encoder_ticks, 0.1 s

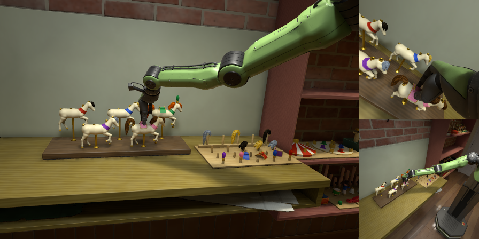R joints 36 45 37 -63 64, 478 -690 137, 2 -4 -100, 3 -100 4, 4, tips 13 32 125, 16 59 126, 6 44 68, -10 41 60. Torso joints 811. Base. Camera 590 330 412, -24 -94 -25, -97 23 7
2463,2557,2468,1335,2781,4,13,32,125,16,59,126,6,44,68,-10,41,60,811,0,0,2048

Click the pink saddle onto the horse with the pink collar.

2434,2561,2521,1294,2799,0,15,42,123,17,50,123,6,44,68,-10,41,60,811,0,0,2048
